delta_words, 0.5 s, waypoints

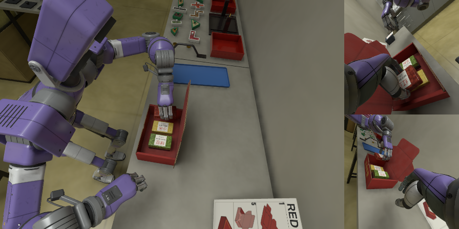R -94 578 105, 20 96 18, 73 -27 63, 25, tips 15 27 125, 21 67 125, 4 67 125, -13 67 121. L 4 627 433, 12 99 -4, 1 4 100, 56, tips 15 -11 125, 21 -81 125, 4 -82 125, -13 -81 122. Base. Camera 1528, 5 83 55, 100 -6 0

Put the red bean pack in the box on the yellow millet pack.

R right 0 tipaway 0 open 1t500500500i500500500m500500500 L left 4 down 22 near 32 cw 8 close 15t500488499i500507500m500504499r500502500
